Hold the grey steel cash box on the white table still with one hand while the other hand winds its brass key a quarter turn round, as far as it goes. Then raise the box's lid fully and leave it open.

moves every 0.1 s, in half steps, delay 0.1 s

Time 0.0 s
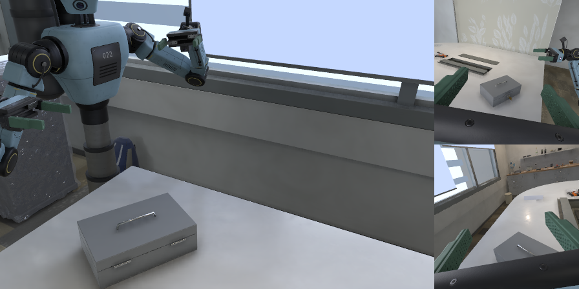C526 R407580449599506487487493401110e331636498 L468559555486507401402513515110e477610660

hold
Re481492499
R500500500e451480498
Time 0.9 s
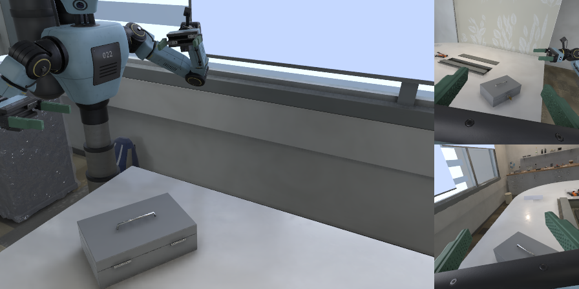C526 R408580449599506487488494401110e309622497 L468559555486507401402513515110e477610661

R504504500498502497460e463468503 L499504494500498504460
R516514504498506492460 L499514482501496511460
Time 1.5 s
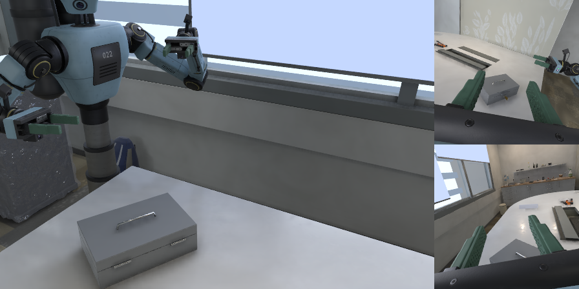C526 R416588451597491477476492403050e309627504 L467567545491508401401495509056e475616652

R556556517494520473500 L495554438507486533500
R558560517495522475500 L496556436508486534500
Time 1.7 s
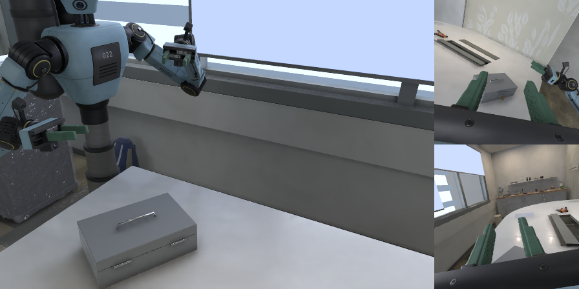C526 R422594452593481470468493405028e316635511 L466572538495510401402482503056e472620646

R557562518497522479500 L494554437507488533500
R548560516497520483500e573548571 L495550443507488528500
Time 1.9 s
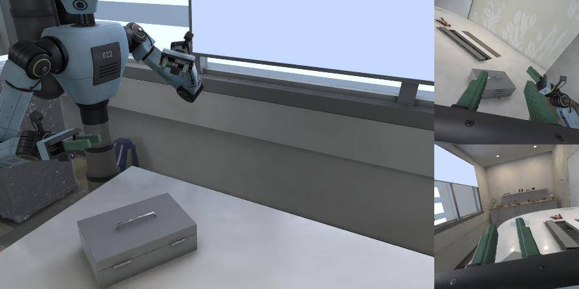C526 R428601454588472462460495409028e323640518 L466578531498512401405470498056e468625639

R543560515501520486500e594548596 L495548447506488527500
R544564516508524493500e587534596 L495552443507488528500
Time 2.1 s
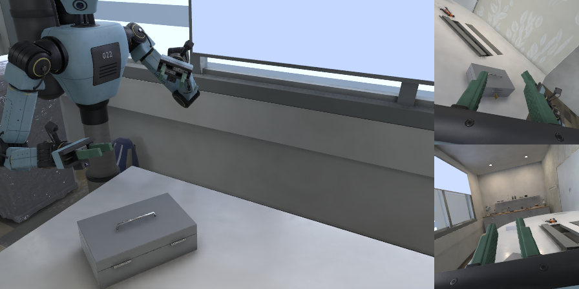C526 R433608455584468456452498412028e333646528 L465584525501515401408460493056e464629633

R541566516512526500500e558514568 L495558438506488531500
R527562510514524508500e488496491 L493560435507488533500
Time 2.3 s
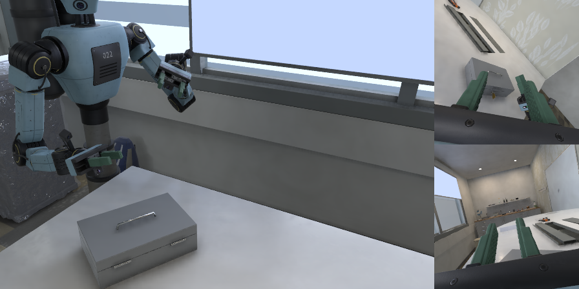C526 R438615457578469446444502417028e340647537 L465590519503517402414450488056e459632628

R516558507520520514500e440484428 L492558438507488533500
R505556504523516519500e439478410 L494558437506488531500
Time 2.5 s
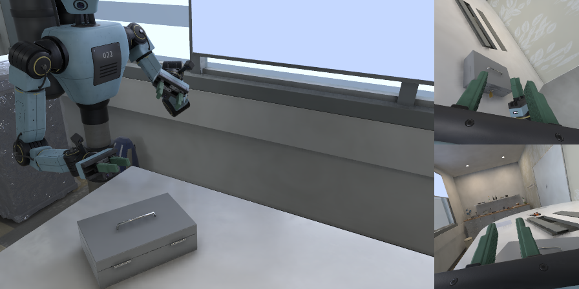C526 R440621458575477438437505422028e335646530 L464597511505521402422440483056e453634622

R500550504525514523500e462480425 L497562437506488531500
R499542505523514524500e481484442 L498562439507486533500
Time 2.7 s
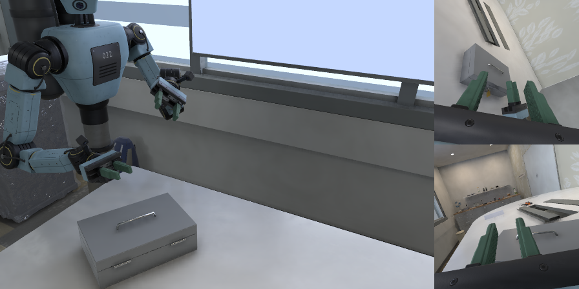C526 R440627459573489432433506426028e330644522 L464603504507524403430432478056e448636617

R499536505523512524500e494488457 L494562441508486534500
R495534503525510523500e502492467 L494560441507488533500
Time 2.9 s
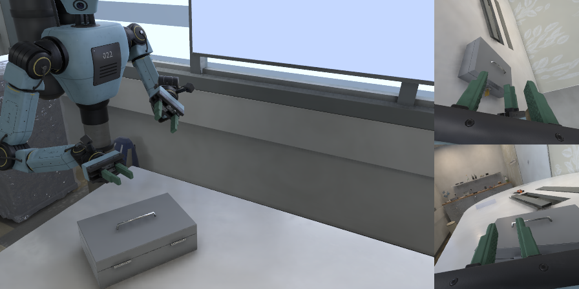C526 R439631459570502429429506430028e330643517 L463610498508528404441424473056e442636611

R493534504525510523500e506494471 L496560445507488533500
R493530504525510523500 L497560446507486533500e479490464
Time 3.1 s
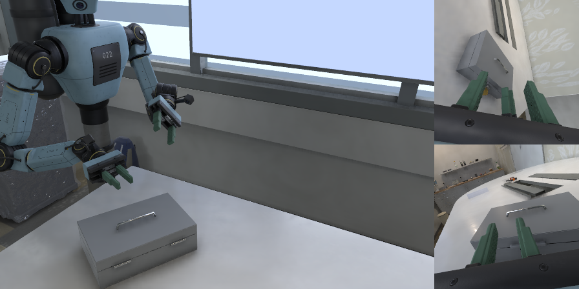C526 R439635460567514427426506433028e330642514 L463617491509531405452418469056e438636606

R490528503523510524500 L498560448507486533500e502484471
R490528503523510524500 L497560451507488533500e513480474
